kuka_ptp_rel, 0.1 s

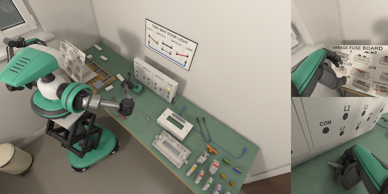R joints 59 64 -80 103 23 -71 136, 540 -351 -3, 42 15 -90, 33 -94 -1, 0, tips 18 35 106, 19 56 107, 6 43 69, -10 40 62, -21 40 56. L joints -21 47 84 137 92 -94 36, 289 406 344, 34 -39 -86, -92 -34 -20, 35, tips 15 -21 124, 24 -72 126, 6 -71 126, -10 -40 66, -21 -39 59. Torso joints 291. Base. Camera -281 -825 1146, 53 26 -80, 47 -89 2

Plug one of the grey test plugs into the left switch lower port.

R: PTP_REL {A1 0.36, A2 0.44, A3 0.46, A4 0.78, A5 0.57, A6 -0.62, A7 -0.51}
R: GRIP(0.1)
R: SET_thumb({thumb_x -0.4, thumb_y -2.4, thumb_z 1.6})
R: SET_index({index_x -1.0, index_y 2.5, index_z 1.9})
R: SET_middle({middle_x 0.0, middle_y 0.0, middle_z -1.9})
R: SET_ring({ring_x 0.0, ring_y 0.0, ring_z -1.7})
R: SET_little({little_x -0.6, little_y -0.1, little_z -1.3})
